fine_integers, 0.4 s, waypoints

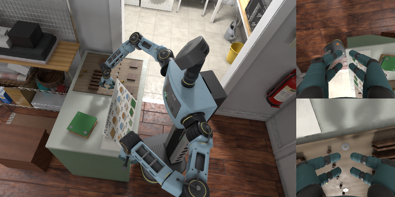R 411 -464 865, 0 0 -100, 85 -53 0, 18, tips 19 -17 109, 19 17 109, -19 17 109, -19 -17 109. L 386 214 1152, -1 0 -100, 87 -50 -1, 15, tips 18 15 131, 19 -16 131, -19 -15 131, -19 16 131. Base. Camera 466 504 2142, -22 -52 -83, -96 27 9
41090,-46378,86453,-27474,-15213,-41,1757,1855,-1680,10886,1857,1696,10908,-1857,1696,10862,-1857,-1714,10904,38643,21389,115166,-27163,-15713,79,1488,1838,1550,13107,1857,-1559,13121,-1857,-1542,13141,-1857,1580,13088,0,0,0

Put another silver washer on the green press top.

40978,-46501,81894,-27478,-15214,-43,1741,1855,-1677,10892,1857,1692,10867,-1857,1720,10876,-1857,-1713,10870,38645,21394,115166,-27174,-15720,90,1497,1838,1587,13108,1857,-1558,13126,-1857,-1521,13124,-1857,1586,13083,-3,25,0
